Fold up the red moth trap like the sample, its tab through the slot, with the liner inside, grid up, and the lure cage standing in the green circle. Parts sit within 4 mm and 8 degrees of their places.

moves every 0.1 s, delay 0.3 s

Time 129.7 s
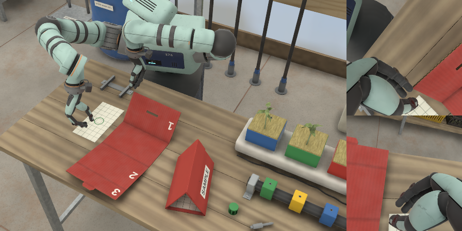C545 R428724475551586503423548457013t513526604i518552605m504552605e390684550 L460722518464575445465434434012t513472604i518448605m503447604e537677520

R493519505505477505500 L485524503505500494500
R495518505505480504500 L488527503505500493500
R496515504504484504500 L492524503504500494500
R498509503502489503500 L495516503503500496500
R500503503 L499507502
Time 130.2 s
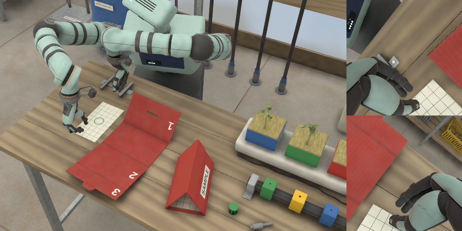C545 R422735479531589534448546428013t513526604i518552605m504552605e387688549 L446732521471584453460445426014t513474605i517447605m503447605e517684520

hold
R501498501500500500500
hold
hold
hold
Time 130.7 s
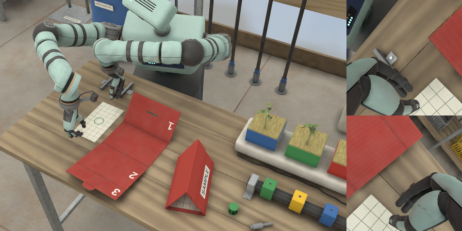C545 R421739480523588540456547423013t513526604i518552605m504552605e387689549 L444739522476587457458450424014t513474605i517447605m503447605e514687520

hold
R502498501
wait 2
R502507501 L502507500
R503515501 L503515499
R503516501 L502516499
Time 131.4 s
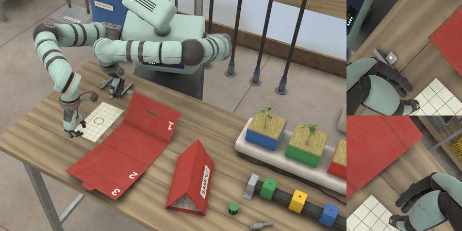C545 R421739480524588540457547423013t513526604i518552605m504552605e387689548 L444739522476587457458450424014t513474605i517447605m503447605e514687520

R503513502 L502514499500501500500
R503509502 L501510500
R502506503 L501507500
R502504503 L501504499
R502501503 L500501498
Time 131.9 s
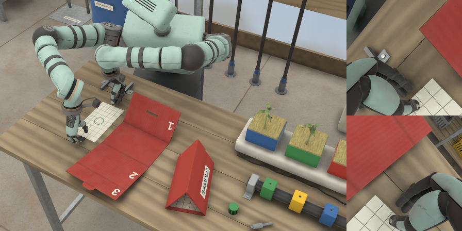C545 R422746480523588541457547423013t513526604i518552605m504552605e386692548 L445746521475587457457450425014t513474605i517448605m503447605e514691518

R502501504 L499501497
R503500504m500501500 L499500496
R503500504 L498500496i501498501
R503500504i500502501 L498500496
R502500504501500500500m499502501 L499500497i501497501
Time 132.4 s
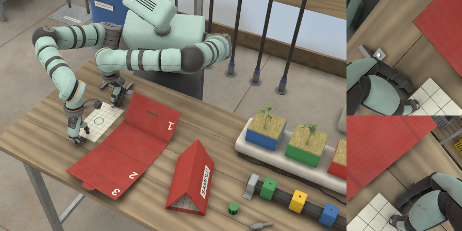C545 R422748481523589540456546423013t513526604i518552605m504551605e385693548 L444748520475587457457450425013t513474605i517449605m503448605e514692518

R502500504i500502501 L499500497m500499501
R502500503 L500500497i500497500
R501499503 L500498497
R501495503 L500495498
R502491503m500498500 L500491499i499500500m500502500
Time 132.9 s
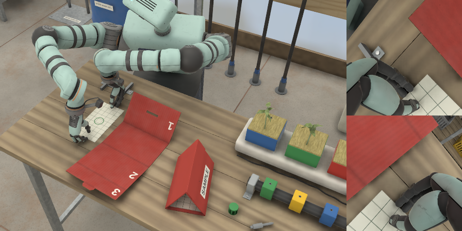C545 R423747482523589540457546423015t513526604i518553606m503554605e385692548 L443748519475587457457451425015t513474604i518448606m503446605e513692518

R503485504 L501485501i500501500m500504499
R504480506i500499500m501495499 L503480504i500502500m500505499
R505476509 L505476507m500506498
R506475510m501494498 L506476508m500507498
R505482508i500499499m500493497 L504482506m501508497
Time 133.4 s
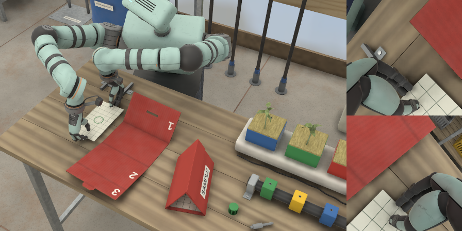C545 R423745483523588541457547423016t513526604i518554606m503556607e385691549 L443744519475587457457451425017t513474604i518446605m503443607e513690519

R504490505i500498499 L502490503m501508497
Rm500493497 L501495500m501509497
Rm500492497 Lm500509497
Lm500510496
Rm500492497
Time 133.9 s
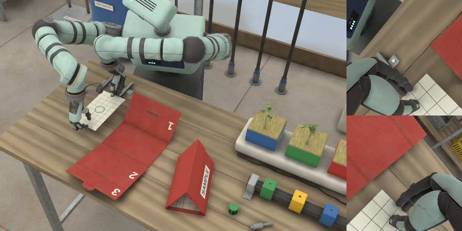C545 R425735486523588540457547423015t513526604i518553605m503555606e386686551 L445735522475587457457450425016t513474604i518448605m504444606e515685521

R502497503m500491497 L501497499m500510496
R501492501500504500500 L504492494499503500500m500511496
R499486499500508500500m501490497 L507486488499508501500
R498482498501512500500 L510482483500511501500m500512496
R498480497501514500500m501489496 L512480479500513500500m500512495
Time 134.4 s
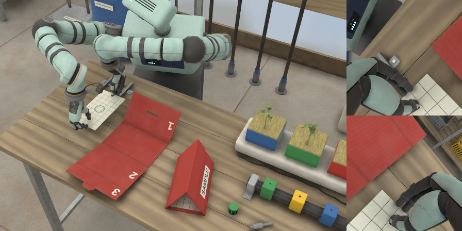C545 R425735486523588540457547423015t513526604i518553605m503555606e386686551 L445735522475587457457451425015t513474604i518448605m504445606e515685521

R499481497501515500500 L513481477499515500500
R500486498501516500500m500488495 L513485477499515501500m501513495
R501491499500516500500i500501500m500487494 L514491477499515501500
R503496500500516500500m500486494 L514496476499515501500m501514494
R506498500501516499500m500485494 L515498476499515501500
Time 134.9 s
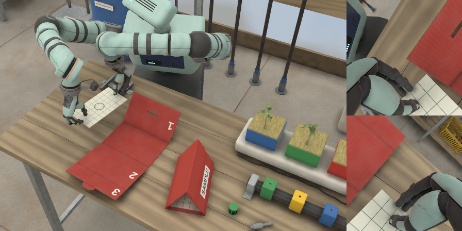C545 R423726483531589535441547434015t513526604i518552605m504556607e390683551 L450726514467587464441451436015t513474604i518448605m503445606e520680522

R508499500501516499500 L516499475499516501500m501515494
R511500501500517500500m501484493 L517499474498516501500
R512500502500518500500m502483493 L517499474499516501500m501516493
R514499502501518499500 L517500473499517501500
R515500502501518499500m501482492 L517500473499517501500m500517493
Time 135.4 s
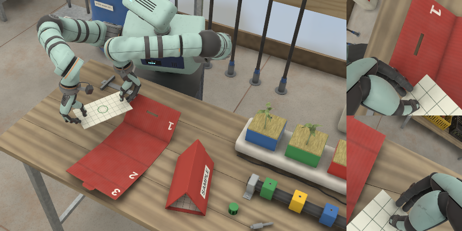C545 R423725480540589524424546454016t513526604i518553605m502557606e392682550 L458725502457587476425451455015t513474604i518448605m503445606e528679521

R516501503500518499500m500481491 L516500474499517501500m500517492
R517501503500518499500m500480491 L516501474499518501500m500518492
R517500503500517499500 L516501475499518501500
R517501504500517499500m500480491 L515501476499517501500m500518492
R517501505501517499500 L513501478499516501500i500499500m501518492
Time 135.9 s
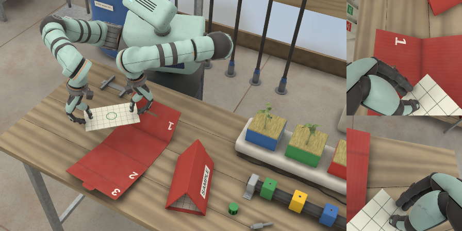C545 R428725480545589509413546482016t513526604i518553605m504556606e395681548 L468725488452587490415451481016t513474604i518448605m504444606e535679519

R516502505501516499500m500482491 L512502480499515501500
R516504506500516499500m501483492 L510504482499515501500m502517492
R517507506500516499500 L508507483500516501500m500516492
R518513507500516499500 L507513483500516501500
R518519507500517499500m498487494 L506519482500517501500m499514493
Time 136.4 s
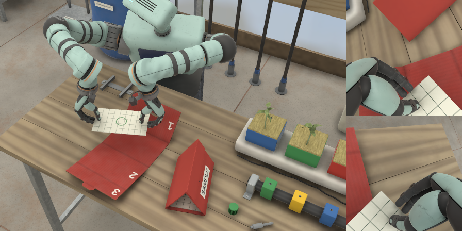C545 R434727480546589495412546510013t513526604i518553605m504551604e398681546 L477727475451587506414451509014t513474604i518447605m504448605e540681517

R518523507500517499500m498488495 L506523484500517501500
R518523507500515499500m499490495 L504523486500515501500m499511495
R516520506500512499500m501491496 L503520490499512501500m499510496
R512516504499510500500m502492496 L501515494499510500500m499508497
R508508502499506500500m502493497 L499508498500506500500
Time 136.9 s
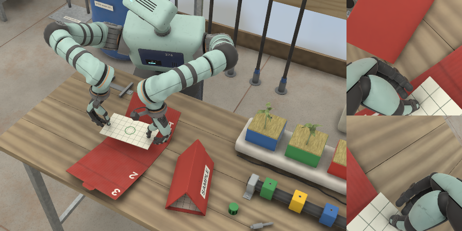C545 R442736483542589481419546536011t513526604i518553605m502548603e399685543 L482736465455587521421450535012t513474604i518447605m505452603e541687513

R505502501m502494498 L498502502m500506498
R503499500500501499500m501495498 Lm500505498
R503499500m501495498 L498499503m500505498
Rm501495498 Lm500504499
Rm501495498 Lm500504499
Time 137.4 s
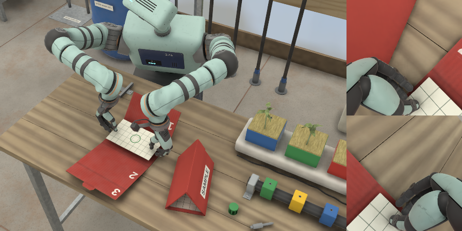C545 R446743485539588475425547547012t513526604i518553605m503549604e399689540 L484743461459587527427451547012t513474604i518447605m503452604e541691511

Rm500495498 Lm501503499
Rm500496498
Lm501503498
Rm500497498 L499499503m501503498
R501502502m500497499 L498502504m501502499
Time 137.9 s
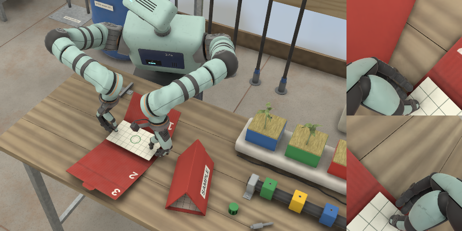C545 R446743484539588475426547548012t513526604i518553605m504550605e399689540 L484743461458587527427450547013t513474604i518447605m502450605e541691511

R500505503m500498499 L498505504
R500506503 L499506503m501502499
R501505502m500498499 L499505502m500502499
R501503501m500499500 L500503502500501501500
R501502501 L500502502m500501499
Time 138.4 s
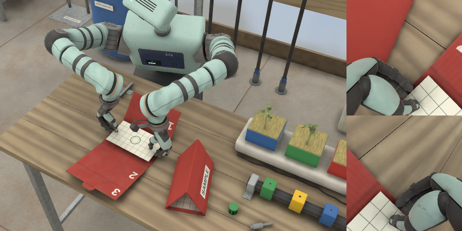C545 R446745485540588475426547547013t513526604i518553605m504551604e399690540 L483745462458587527427450547013t513474604i518447605m504449605e541692511

R501501501m500499500 L500501502500500500500m500501500
L500500502
R500500501m500499500
hold
Ri500501501m499500500
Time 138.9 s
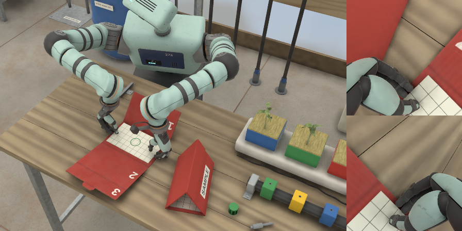C545 R447747485540588475426547547013t513526604i518553605m504551605e398691540 L483747462458587527427450547013t513474604i518448605m504448605e542693510

L501500501m499501500
R500500501 Lm499500500
R499500501m500501500 L502500501i500498501
R499500502 L502500500m500499500
R499500502i500503501m501502500 L503500499i500497501m500498500
R498500502i500504501m501502501 L503500499i500496501
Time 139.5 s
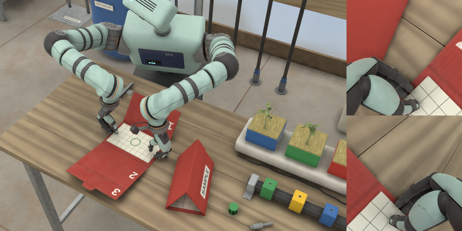C545 R446747485540588475426547547012t513526604i518551605m503551605e398691540 L483747462458587527427450547013t513474604i518449605m503449605e542693510

R497500503i500505501 L504500499i500495501m500497501
R496500503m500502501 L504499499
R496498503i500506501m500503501 L505498499i500494502m501497502
R496495503 L505495498
R497491503i500503500m500501500 L504491499i501494501m500499500
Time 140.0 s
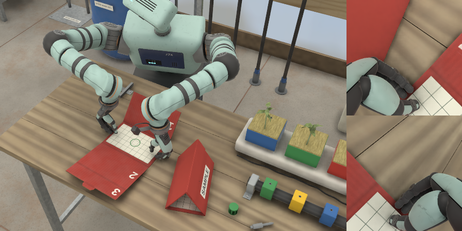C545 R445747486540588475426547547012t513526604i517550605m504551605e397692540 L484747461458587527427450547012t513474604i517450605m503449604e542693510

R498483503i500499500m500499500 L502483501i500501499m500501499
R499476503i500497500 L502476501i500503499
R500472502 L501472501m500501500
R500472501 L501473501
R500482501 L501482501
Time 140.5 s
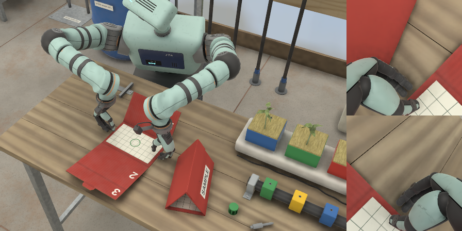C545 R444744487540588475426547547015t513526604i517555606m504553605e396690542 L486744460458587528427450547016t513474604i518444606m504447605e543692511

R501493501
hold
hold
hold
hold
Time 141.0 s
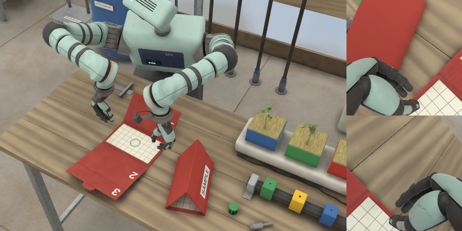C545 R443733487540588475426547547014t513526604i517552606m504553605e398684544 L486733460458587527427450547014t513474604i518447605m504447605e540687513

R499499502
L500499502
L500499502
hold
hold
R498487502496500500500t500495501i500505500m500505500 L501483507496497503500t500505500i500495500m500495500
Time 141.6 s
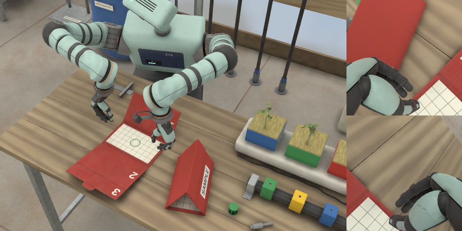C545 R443734487540588475426547547014t513526604i517552606m504553605e397684544 L486734460458587527427450547014t513474604i518447605m504447605e540687513

R494475502492499501500t500494501i500506500m500506500 L501467512492494507500t500506500i500494500m500494500
R491466503489498501500t500495500 L501457517489491509500
R489463503487497500500 L500457521489489510500
R486466502487496500500 L499466522491488509500
R483471500489495500500t500499500 L499477522494487508500
